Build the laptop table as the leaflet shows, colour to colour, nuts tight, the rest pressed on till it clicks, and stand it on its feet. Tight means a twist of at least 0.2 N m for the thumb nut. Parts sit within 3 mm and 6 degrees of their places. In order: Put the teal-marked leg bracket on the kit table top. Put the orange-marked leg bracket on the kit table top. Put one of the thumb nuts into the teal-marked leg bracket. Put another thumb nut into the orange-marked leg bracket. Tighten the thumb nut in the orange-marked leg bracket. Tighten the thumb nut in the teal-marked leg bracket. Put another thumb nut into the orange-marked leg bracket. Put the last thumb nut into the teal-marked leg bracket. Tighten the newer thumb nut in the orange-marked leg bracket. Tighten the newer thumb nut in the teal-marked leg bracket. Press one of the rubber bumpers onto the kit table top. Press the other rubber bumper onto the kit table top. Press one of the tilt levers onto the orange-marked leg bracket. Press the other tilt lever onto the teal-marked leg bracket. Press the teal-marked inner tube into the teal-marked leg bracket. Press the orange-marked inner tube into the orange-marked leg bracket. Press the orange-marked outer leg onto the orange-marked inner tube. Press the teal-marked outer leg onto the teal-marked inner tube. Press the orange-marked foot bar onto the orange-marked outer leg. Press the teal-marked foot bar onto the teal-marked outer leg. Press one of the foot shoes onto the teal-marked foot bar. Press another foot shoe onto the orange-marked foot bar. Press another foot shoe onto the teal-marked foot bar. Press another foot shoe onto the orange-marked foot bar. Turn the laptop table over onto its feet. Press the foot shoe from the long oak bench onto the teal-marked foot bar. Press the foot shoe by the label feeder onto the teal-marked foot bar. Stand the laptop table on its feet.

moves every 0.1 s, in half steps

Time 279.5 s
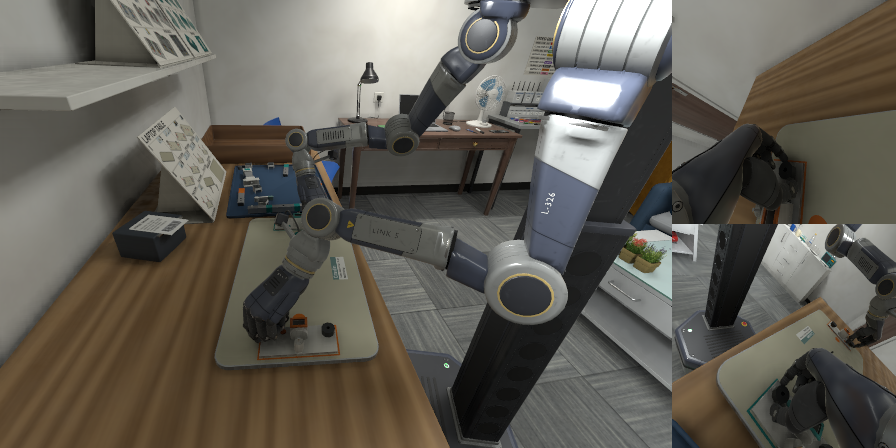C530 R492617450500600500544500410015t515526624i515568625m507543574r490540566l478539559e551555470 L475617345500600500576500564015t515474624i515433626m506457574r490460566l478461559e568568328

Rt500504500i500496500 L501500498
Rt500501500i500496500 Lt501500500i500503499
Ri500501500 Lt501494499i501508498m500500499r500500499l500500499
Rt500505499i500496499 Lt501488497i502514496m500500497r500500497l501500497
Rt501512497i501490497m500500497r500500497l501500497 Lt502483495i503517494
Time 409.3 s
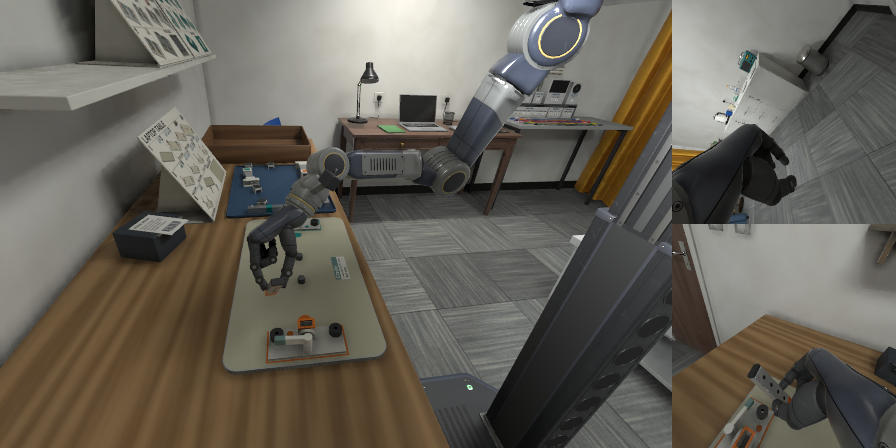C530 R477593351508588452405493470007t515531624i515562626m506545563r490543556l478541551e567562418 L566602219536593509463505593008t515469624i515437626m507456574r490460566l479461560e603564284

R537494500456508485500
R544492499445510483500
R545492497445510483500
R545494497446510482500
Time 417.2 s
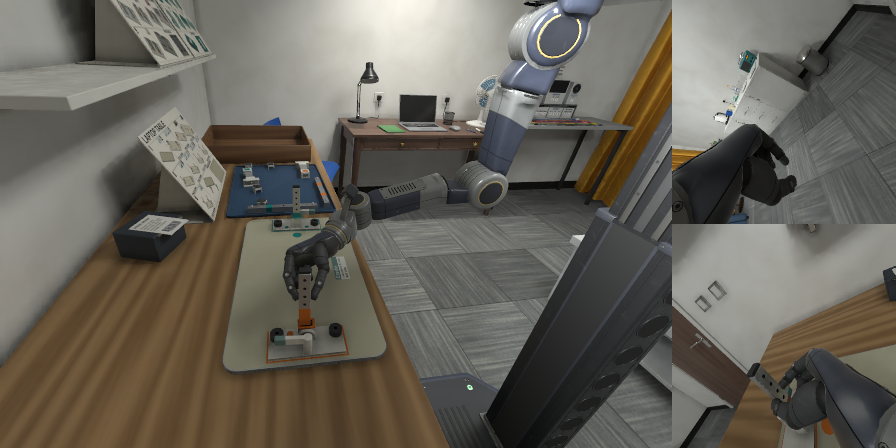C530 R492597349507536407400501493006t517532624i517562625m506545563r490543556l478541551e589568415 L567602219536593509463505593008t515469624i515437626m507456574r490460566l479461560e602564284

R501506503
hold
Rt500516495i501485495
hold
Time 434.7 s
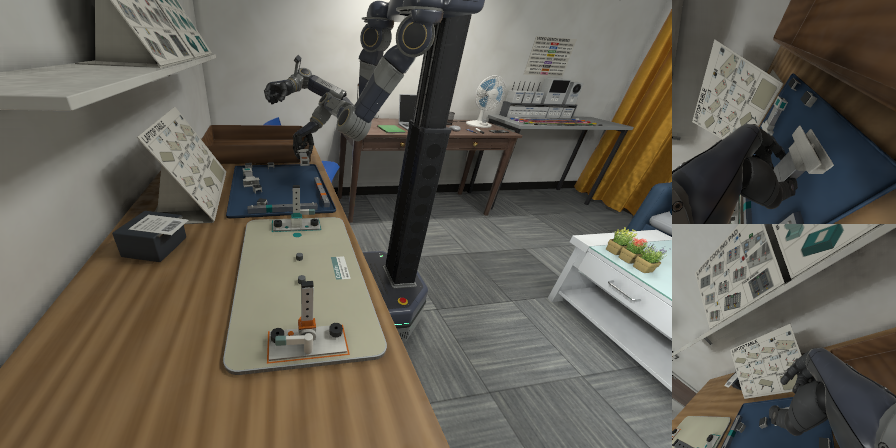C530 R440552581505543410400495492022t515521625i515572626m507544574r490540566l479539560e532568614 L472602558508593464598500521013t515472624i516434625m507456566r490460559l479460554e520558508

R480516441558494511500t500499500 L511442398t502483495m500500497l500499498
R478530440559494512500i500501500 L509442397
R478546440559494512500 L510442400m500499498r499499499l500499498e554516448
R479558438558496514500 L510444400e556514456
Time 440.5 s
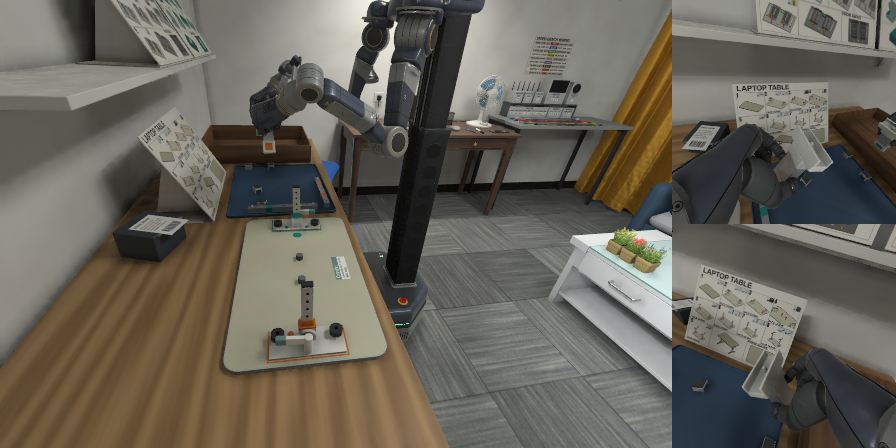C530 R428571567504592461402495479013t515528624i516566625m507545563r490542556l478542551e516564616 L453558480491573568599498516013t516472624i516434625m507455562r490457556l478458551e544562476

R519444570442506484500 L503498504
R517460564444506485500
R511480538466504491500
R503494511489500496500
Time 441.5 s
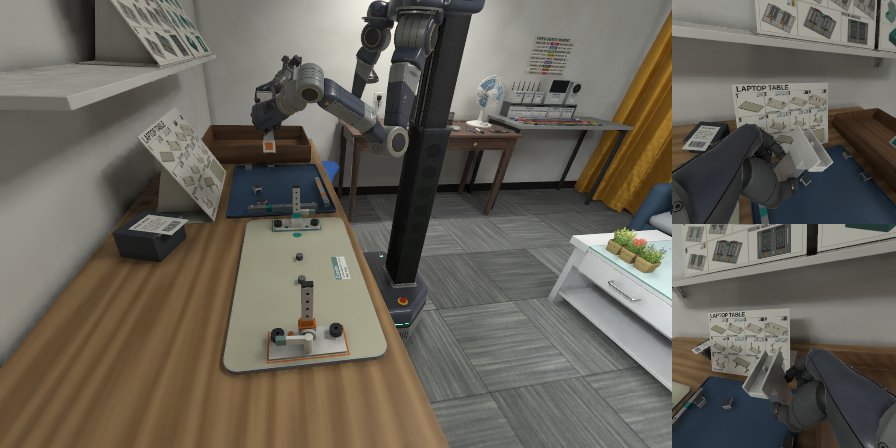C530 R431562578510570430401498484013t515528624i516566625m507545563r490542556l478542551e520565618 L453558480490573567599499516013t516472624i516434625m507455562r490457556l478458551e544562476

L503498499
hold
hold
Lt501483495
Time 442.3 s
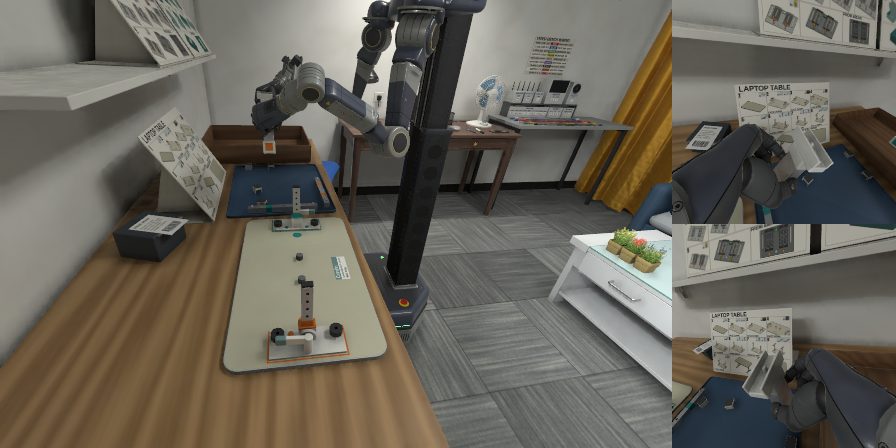C530 R432562575510570430401498484013t515528624i516566625m507545563r490542556l478542551e521565615 L454558477490573567599499516013t516472624i516434625m507455562r490457556l478458551e545562473

B495527501
R504498493 B494533501
B494539500
B493544501
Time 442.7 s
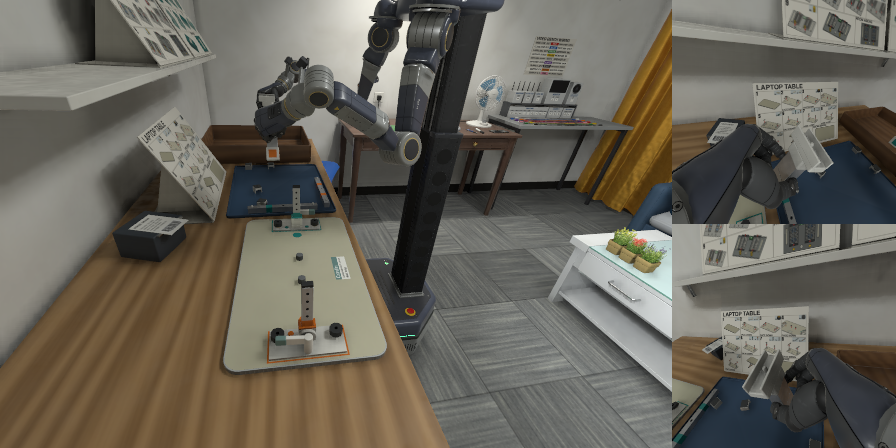C530 R438562559511570430401498484013t515528624i516566625m507545563r490542556l478542551e525565601 L459558461490573567599499516013t516472624i516434625m507455562r490457556l478458551e549562460

B492549501
B491554501
B490558501
B490560501
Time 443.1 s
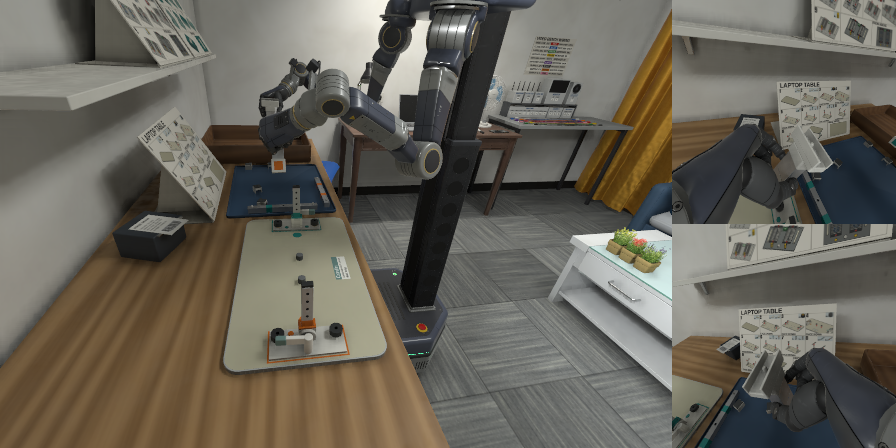C530 R445562535511570430401498483013t515528624i516566625m507545563r490542556l478542551e533565578 L468558437490573567599498516013t516472624i516434625m507455562r490457556l478458551e557562437

B490562501
B489564502
B489566502
B489566501
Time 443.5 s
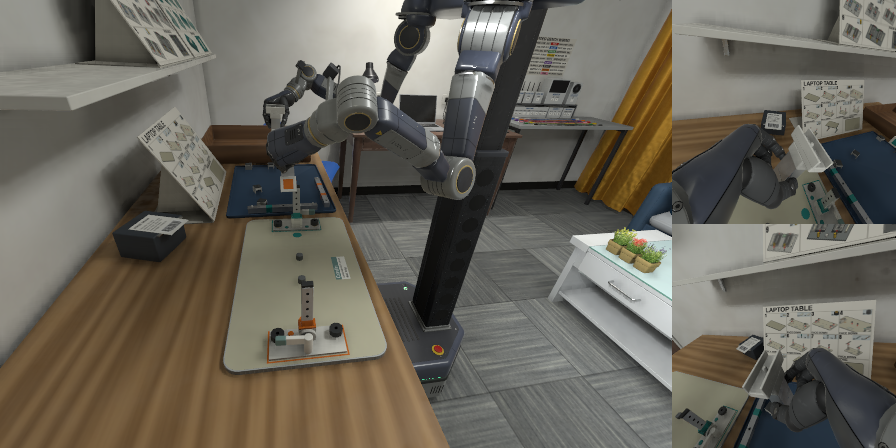C530 R455562506511570430402498483013t515528624i516566625m507545563r490542556l478542551e542565550 L478558408490573567599499517013t516472624i516434625m507455562r490457556l478458551e567562409

B489566501
B489564501
B490562501
B490560501
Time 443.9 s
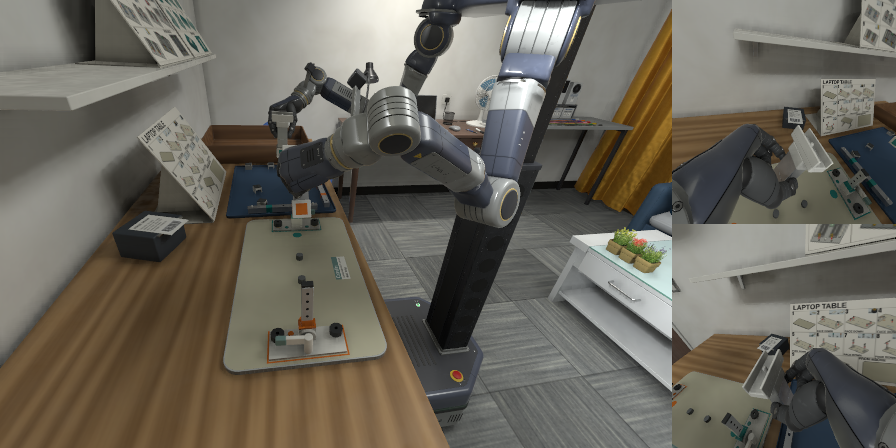C530 R464562478511571430402498482013t515528624i516566625m507545563r490542556l478542551e551565522 L488558380489573567598499517013t516472624i516434625m507455562r490457556l478458551e577562381

B491557501
B491553501
B492548501
B493543501
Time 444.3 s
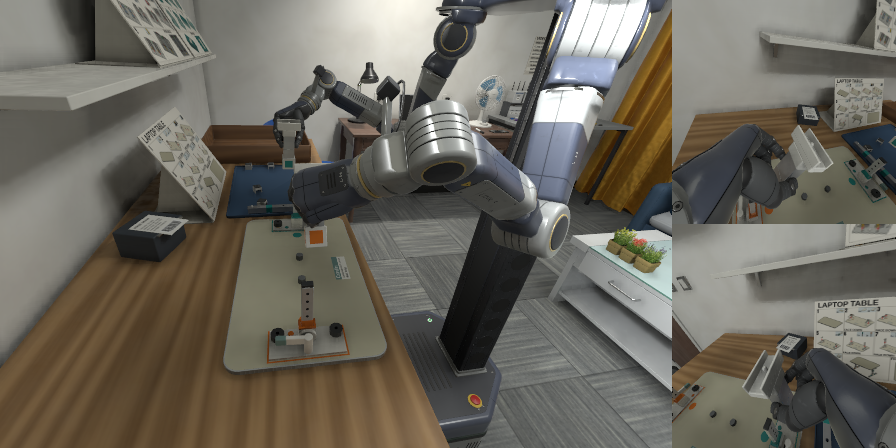C530 R472562455511571430402498482013t515528624i516566625m507545563r490542556l478542551e559565499 L495558357489573567598499518013t516472624i516434625m507455562r490457556l478458551e585562358

B494537501
Rt503519494r500501500 B494532501
B496526501
B497519500
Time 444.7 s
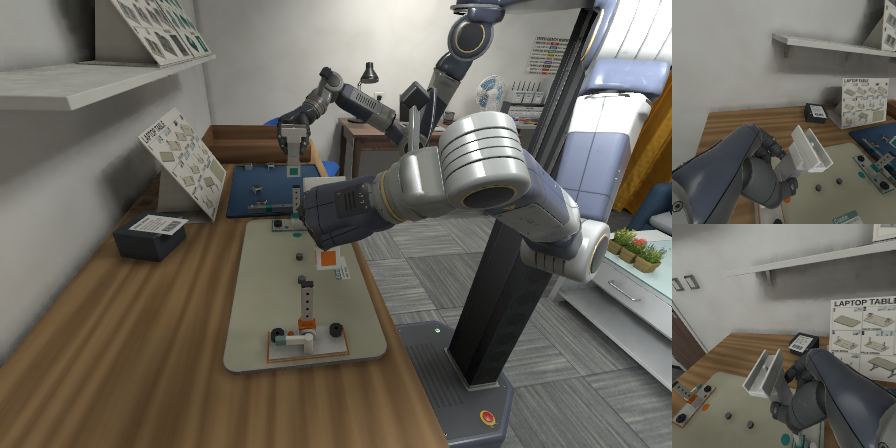C530 R477562442512571430402498482012t516528624i516566625m507545563r490543556l478542551e564565485 L500558344489573567598499518013t516472624i516434625m507455562r490457556l478458551e591562344

B498512500
hold
hold
hold
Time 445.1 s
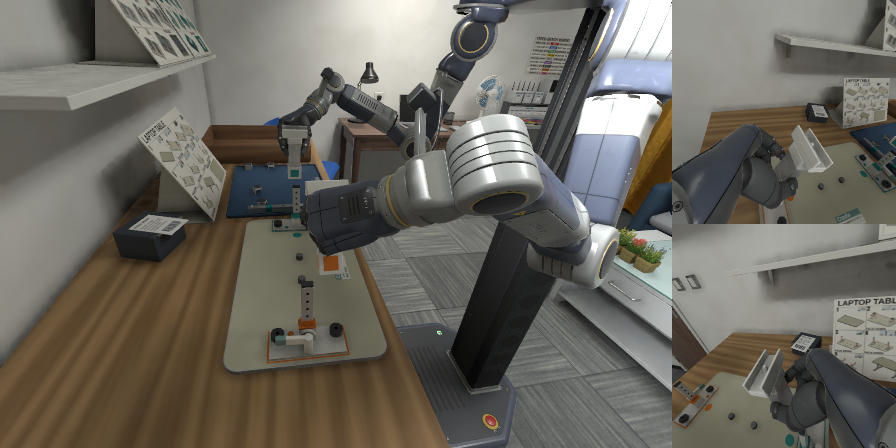C530 R477562440512571430402498482012t516528624i516566625m507545563r490543556l478542551e565565482 L501558343489573567598499518013t516472624i516434625m507455562r490457556l478458551e592562341

hold
hold
hold
R504504530482502495500 L489510499525500505500
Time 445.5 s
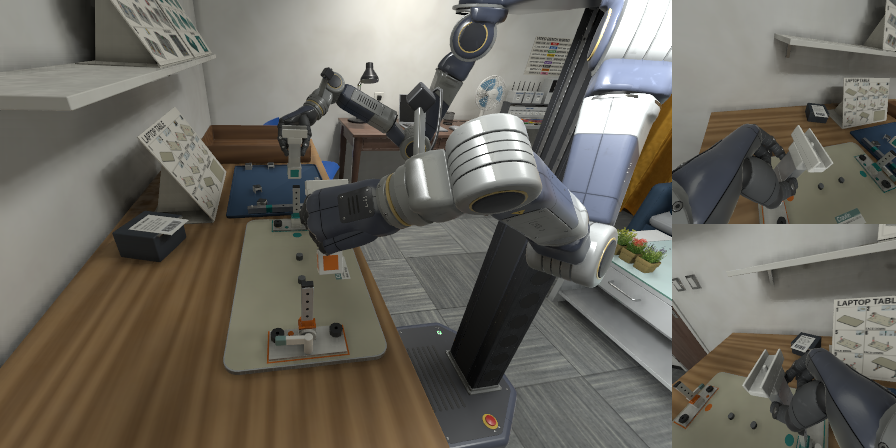C530 R477562440512571430402498482012t516528624i516566625m507545563r490543556l478542551e565565482 L501558343489573567598499518013t516472624i516434625m507455562r490457556l478458551e592562341

R505512557466504491500 L476522503547502510500
R503526545475504495500 L469526506555504512500
R503536515492502498500 L473528503551502510500
R502524501498500499500 L486536501531500506500
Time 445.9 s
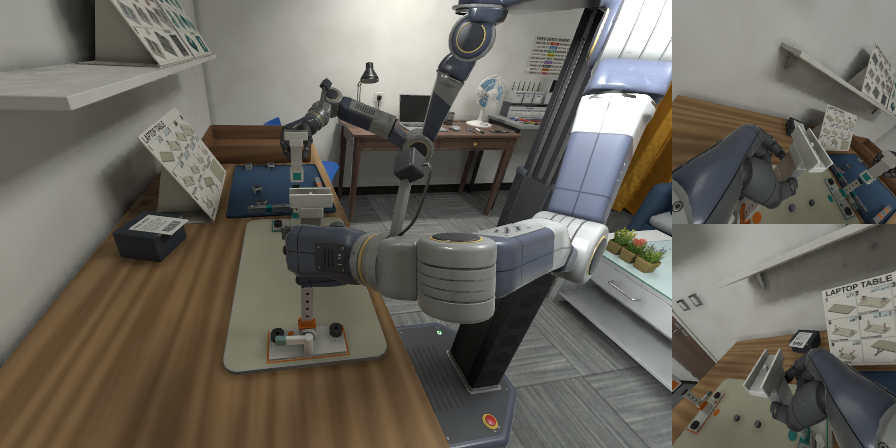C530 R477567448513557419401500484012t516528624i516566625m507545563r490543556l478542551e568566482 L494564344486539591599500515013t516472624i516434625m507455562r490457556l478458551e590562343

L498540499
L503524499
L503506502
hold
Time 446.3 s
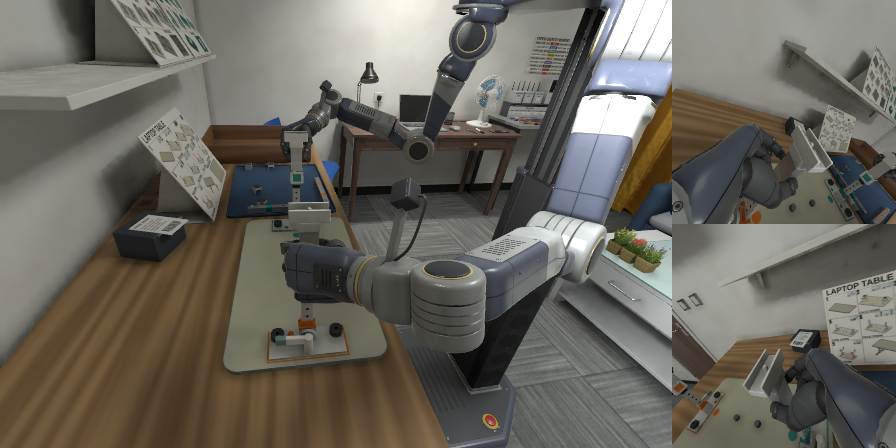C530 R477568448513557419401500484012t516528624i516566625m507545563r490543556l478542551e569566482 L494568344486537592599500515013t516472624i516434625m507455562r490457556l478458551e590563344

hold
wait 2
L503498499
hold
L501498498
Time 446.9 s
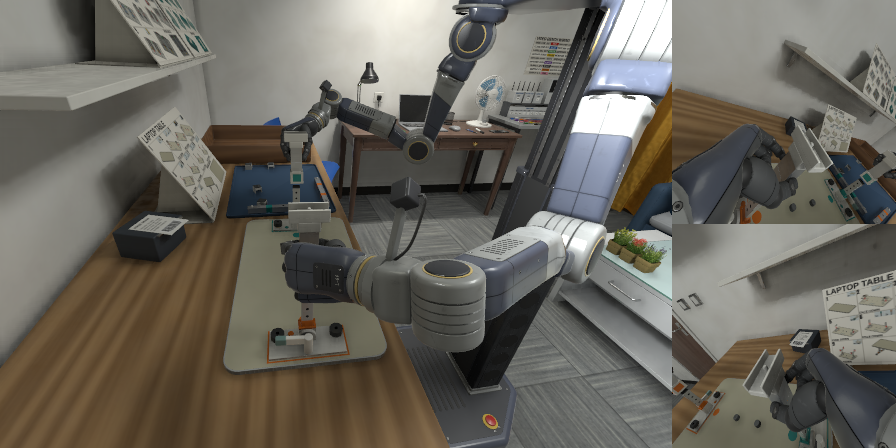C530 R477568448513557419401500484012t516528624i516566625m507545563r490543556l478542551e569566482 L494568344486538592599500515013t516472624i516434625m507455562r490457556l478458551e590563344

hold
hold
hold
R503504499502500501500 L502504501500498500500
R501510498503500502500 L501512503
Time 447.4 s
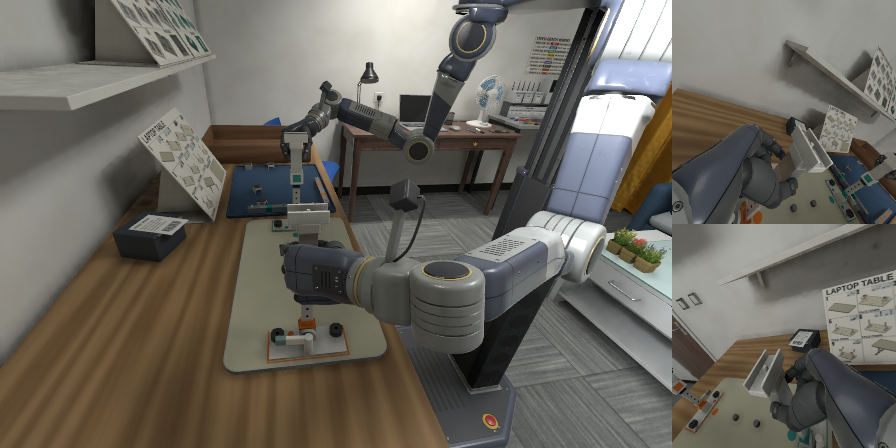C530 R477569448513558420401500484012t516528624i516566625m507545563r490543556l478542551e569566482 L493569344485538591599500516013t516472624i516434625m507455562r490457556l478458551e590563344

R501512498 L501512503
R503508499 L502508501
R502506501 L502506501
R502506501 L502506501
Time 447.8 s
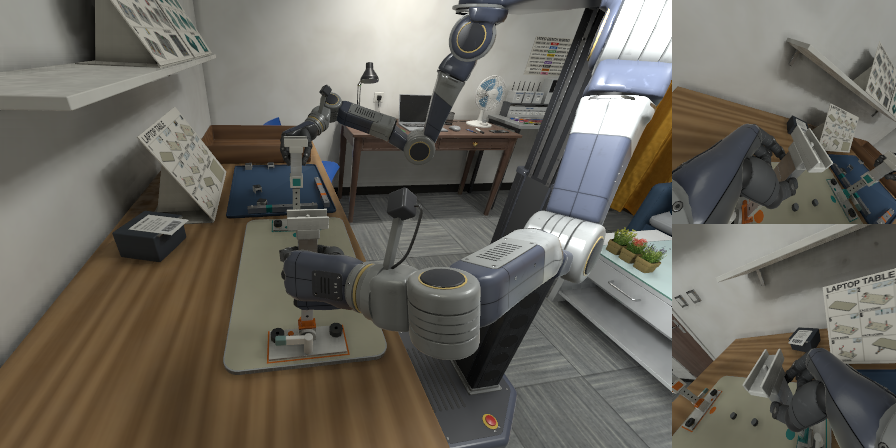C530 R477571448513559420401500484012t516528624i516566625m507545563r490543556l478542551e569566481 L493571344485538591599500516013t516472624i516434625m507455562r490457556l478458551e590563344

R502506501 L502506501
R502504501 L502506501
R503502502
hold
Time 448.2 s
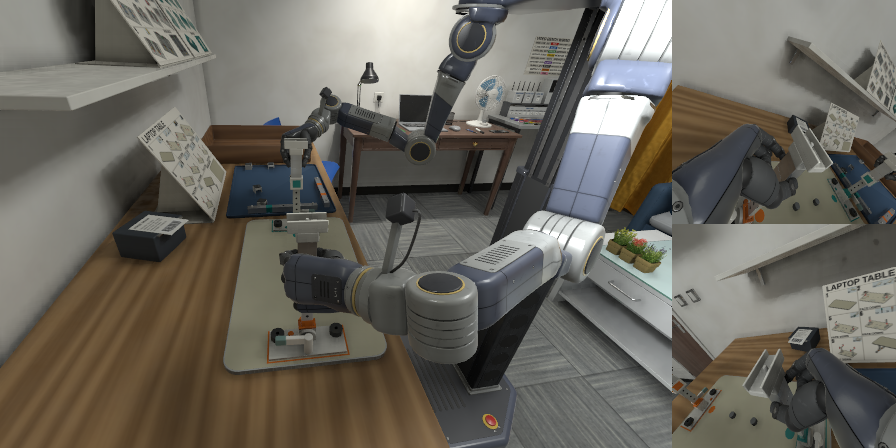C530 R477572448512559420401499484012t516528624i516566625m507545563r490543556l478542551e570566481 L493573344485538591599500516013t516472624i516434625m507455562r490457556l478458551e590563345

hold
hold
R502514501t502523493i503477492 L503514499t502479493i502521493
R502530501t502524492i503476491 L503530499t503478493i503522493
R503536499500498500500 L502536501500502500500i503522492
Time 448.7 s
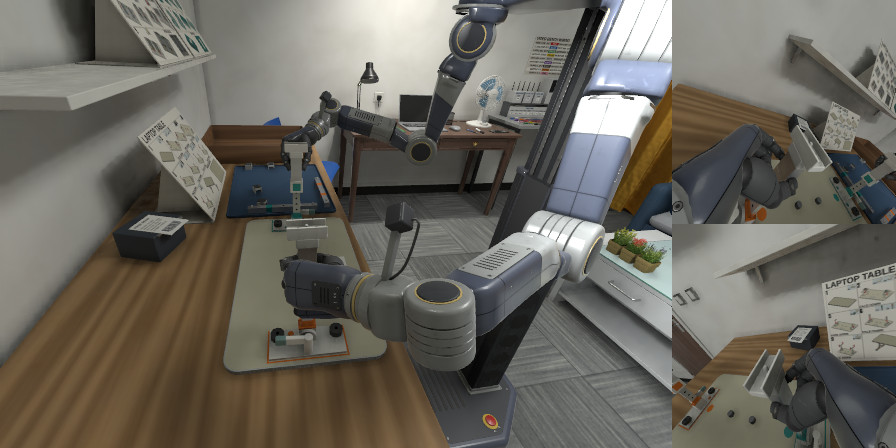C530 R477574448512559420401499484012t516528624i516566625m507545563r490543556l478542551e571566481 L493575344485538591599500516013t516472624i515434625m507455562r490457556l478458551e590563345

R503536499 L502534501t503477493
R502536501500498500500 L502534501500502500500i503522492
R502534501 L503532502
R502524501 L502524501
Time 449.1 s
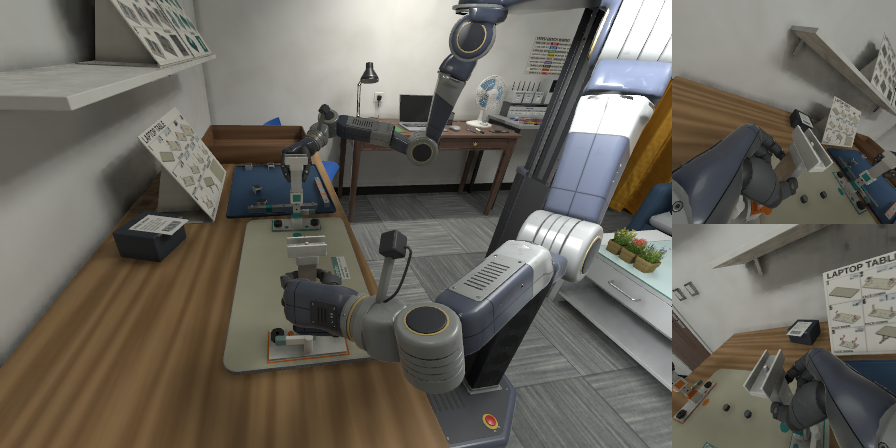C530 R477583448514559420402499483012t515528624i515566625m507545562r490543556l478542551e571566480 L493583344487537592599500515013t516472624i515434625m507455562r490457556l478458551e589563345

R503516502 L502516501
R503512499 L503512502
R504514497 L503514504
R504514497
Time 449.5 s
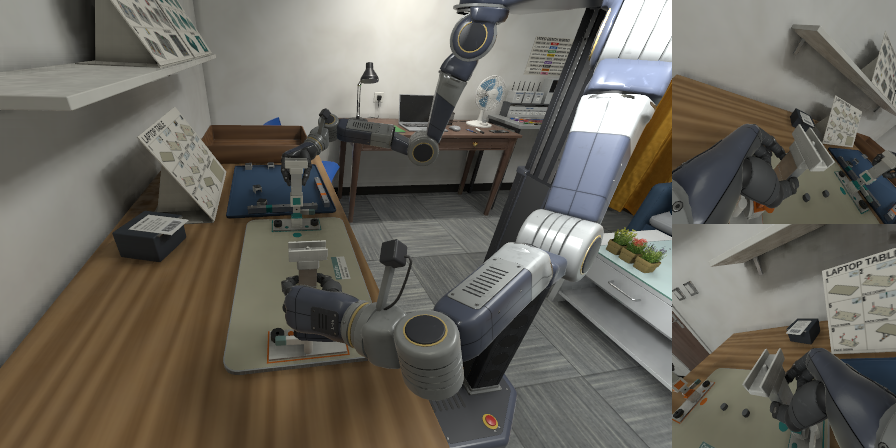C530 R477586448513558420401498483012t516528624i515566625m507545562r490543556l478542551e571566480 L493586344486537592599501515013t518472624i517434625m507455562r490457556l478458551e589563345

R502512497
R503506499 L501504503t499477492
R502500501 L502498501
R502496501 L502496501
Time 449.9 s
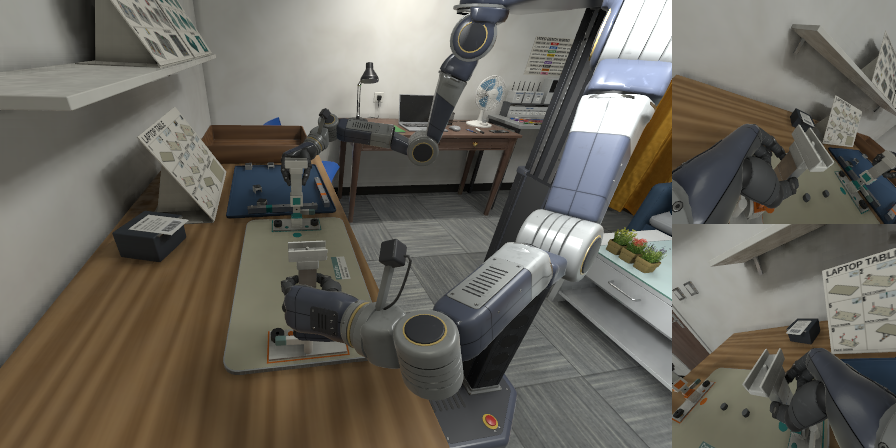C530 R477585448513558420402499483012t516528624i515566625m507545562r490543556l478542551e571566480 L493586344486537592599500515013t517472624i516434625m507455562r490457556l478458551e589563344

R504494500 L502494501
R504494500500500500500 L502494501
hold
hold
R502498501 L503498499
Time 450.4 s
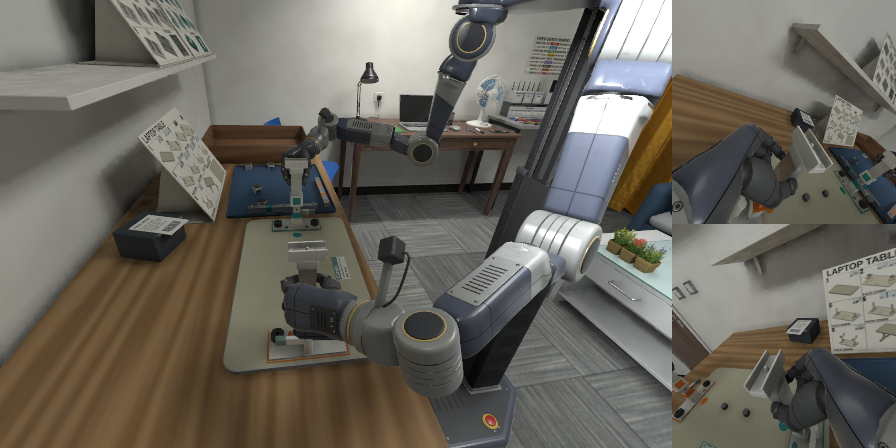C530 R477585448514559420402499483012t515528624i515566625m507545562r490543556l478542551e571567480 L493586344486538592599499515013t515472624i516434625m507455562r490457556l478458551e589563345

R502500501t501518494i503481494 L503500499t502482495i502517495
Rt500506499i501494499 Lt501494499i501506499
Rt500499500i500501500 L502500501t500501500i500499500
Rt500498500i500502500 Lt500502500i500498500
Rt500497500i500503500 Lt500503500i500497500
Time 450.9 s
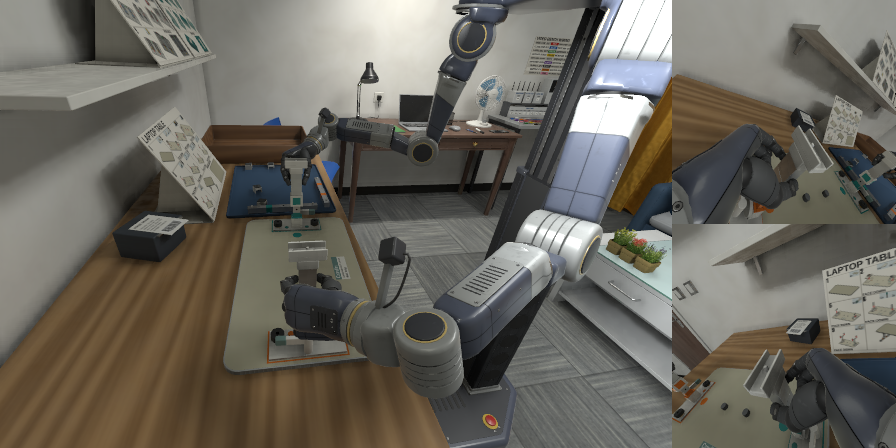C530 R477585448514559420402499483015t515526624i515568626m507545562r490543556l478542551e571567480 L493586344486538592599500515016t516474624i516433625m507455562r490457556l478458551e589563345

Rt500496500i500504500 L502500501t500504500i500496500
R502500501t500494500i500506500m500499505r500499502l501498502 Lt500506500i500495500m500501505r500500503l500501504
Ri500504500m500498507r500498506l500499503 Lt500504500m500502507r500501504l500501503
Rm500498507r500499504l501498505 Lm499501508r500502507l501502505
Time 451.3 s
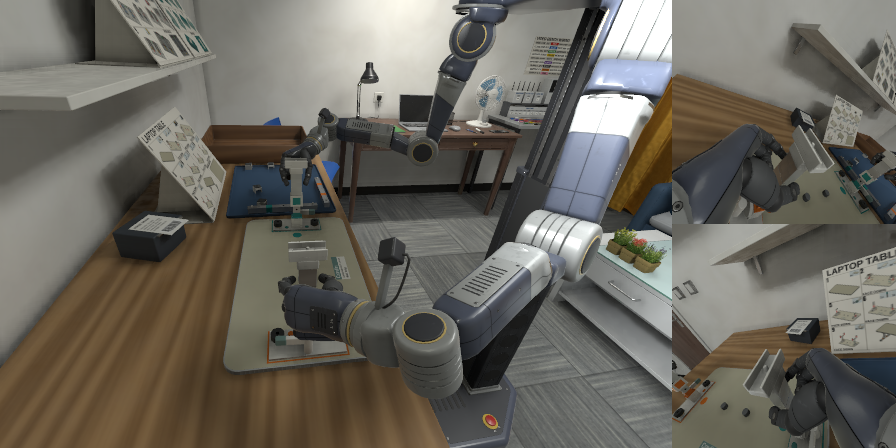C530 R477585448514559420402499483023t515520624i515574626m507544567r490541559l478541553e571567480 L493586344486538592599500515023t515480624i515427625m507456567r490458559l478459553e589563345

Rt500499500m500500506l500499503 Lm499500506l500500503
R503498504m499500505r500500502l501498503 L504498497m500500505r500499503l500500503
R500484521l501499503 L505490478m500500503r500500502l500500502
R497470542r500500502 L508478456t500495500i500504500r500501503l501501503
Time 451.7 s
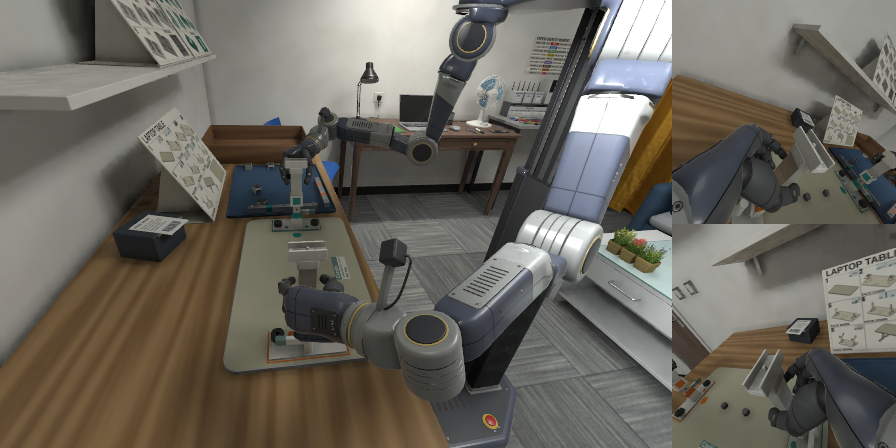C530 R477585448514559420402499482024t515519624i515574626m506543573r490541562l479539557e571566480 L493586344487538592599499515024t515480624i516427625m506457573r490459564l478460557e589562344

R505472560r500500502 L515458453496502500500
R518480571r500500502l500500501 L522440460491502500500i499504500e506490473
R529488580r500500502 L533416470487502499500t500495499i500505499r500500499e514494478
R533496577 L539396478484504500500t500499500i500502500r500499500e512496482
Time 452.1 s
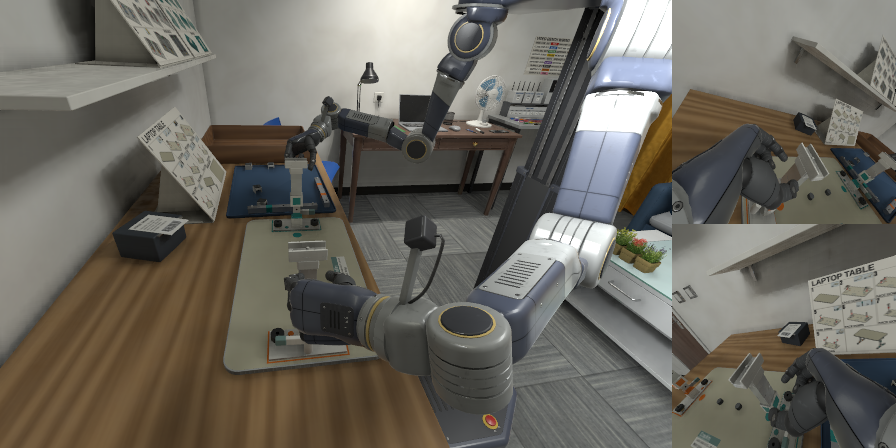C530 R479580462513559420401499483024t515519624i515574626m506543574r490541564l479539559e569565484 L497575334487542590599500514017t515476624i515430625m506457574r490460566l479461559e590561339

R522498547r500499501 L543388489481504501500t500493499i501507499m500500499r500500499l500500499e508494482
R507498516 L543390501478504499500t500502500i500499500m500500501r500500501l500500501
L544394515476504498500t499502500m500500501
R501500498 L545396530473504499500i499497501
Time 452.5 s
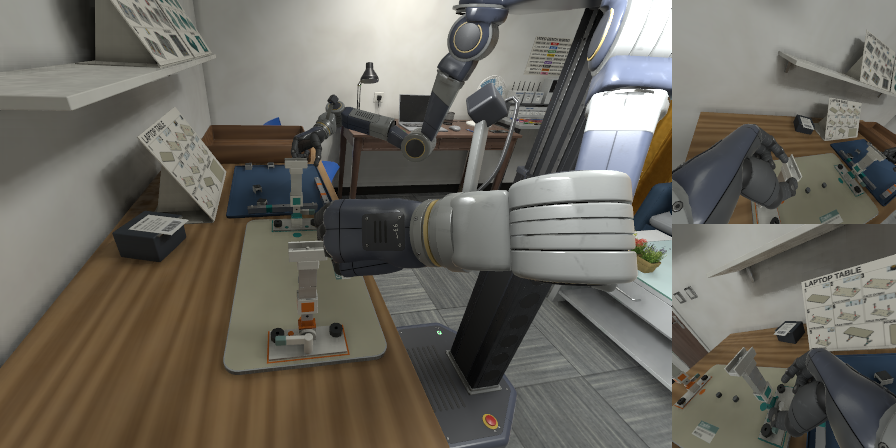C530 R483579471513559420402499483024t515519624i515574626m506543574r490540566l479539559e569565485 L506551332489556582599502512013t515473624i516434625m506457574r490460566l479461560e591559335

L549406552470506500500
L548420575469508499500r500500499l500500499
L542442594469506499500
L535468606469506499500e487494495
